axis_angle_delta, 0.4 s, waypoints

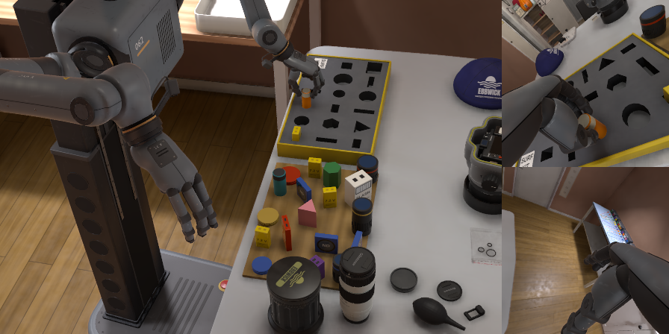R 420 -477 600, -1 0 -100, 87 -50 -1, 96, tips 17 -13 122, 29 106 123, 6 107 125, -18 107 121. L 320 467 99, 2 -1 -100, -97 -26 -1, 24, tips 17 -25 123, 25 -65 125, 6 -65 124, -14 -43 57. Base. Camera 894 -1243 1517, -30 66 -69, 93 35 -7

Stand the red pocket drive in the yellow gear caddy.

right position: 0.0 0.0 0.0; rotation: -0.22 -0.97 0.11 0.2
left position: 0.0 -0.3 2.5; rotation: -0.22 0.97 0.09 0.3; gripper: 3.2; thumb: 0.0 0.2 0.0; index: 0.1 -0.6 0.0; middle: 0.0 -0.5 0.0; ring: 0.0 0.2 0.6
base: 0.0 0.0 0.0
